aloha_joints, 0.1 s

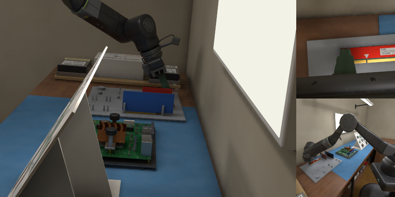R joints -3 67 51 -23 42 50, 833 -83 786, 38 -25 -89, -54 -84 0, 0. Torso joints 379. Base. Camera -111 -1315 1171, 56 79 -26, 83 -56 7
[-0.047, 1.167, 0.884, -0.405, 0.734, 0.872, 0.00, 0.379, 0.000, 0.000, 0.000]

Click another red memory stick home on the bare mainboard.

[-0.060, 1.142, 0.939, -0.418, 0.715, 0.902, 0.00, 0.379, 0.000, 0.000, 0.000]
